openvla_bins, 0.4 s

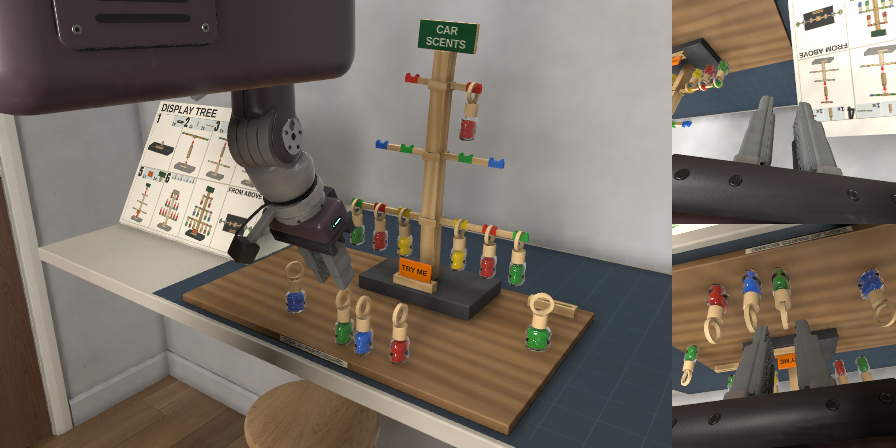R -3 63 762, 32 69 65, -78 -19 59, 23. L -236 -228 997, 47 75 46, -39 -29 87, 21. Base. Camera 432, -1 -95 -32

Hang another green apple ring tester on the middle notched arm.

125 155 137 130 130 128 63 128 128 128 128 128 128 58 128 128 128
